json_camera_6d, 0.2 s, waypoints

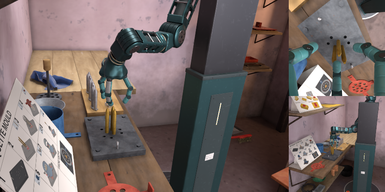R -117 15 955, -8 92 39, 72 32 -61, 60, tips 0 -52 152, 40 23 153, -15 9 153. Base. Camera 539, 8 -92 -39
{"arm": {"position": [-0.117, 0.015, 0.955], "rotation": [0.690, -0.230, 0.686, 0.719, 0.325, -0.615], "gripper": 0.060, "thumb": [0.000, -0.052, 0.152], "index": [0.040, 0.023, 0.153], "middle": [-0.015, 0.009, 0.153]}, "base": [0.000, 0.000, 0.000]}

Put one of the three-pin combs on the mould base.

{"arm": {"position": [-0.132, -0.011, 0.982], "rotation": [0.773, -0.189, 0.606, 0.629, 0.350, -0.694], "gripper": 0.064, "thumb": [0.000, -0.052, 0.152], "index": [0.045, 0.026, 0.152], "middle": [-0.015, 0.009, 0.153]}, "base": [0.000, 0.000, 0.000]}
